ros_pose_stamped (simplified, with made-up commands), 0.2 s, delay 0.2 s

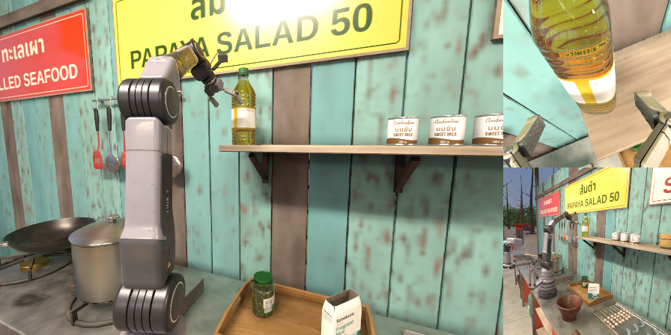R 256 326 758, 70 47 -54, 56 -83 0, 92. Camera 17 -415 630, 40 91 -11, 92 -40 0
pose: {position: {x: 0.2561, y: 0.3261, z: 0.7582}, orientation: {x: -0.839, y: -0.259, z: -0.457, w: 0.139}}
gripper: {position: 0.0918}

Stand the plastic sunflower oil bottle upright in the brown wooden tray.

pose: {position: {x: 0.2694, y: 0.3328, z: 0.7593}, orientation: {x: -0.838, y: -0.246, z: -0.468, w: 0.137}}
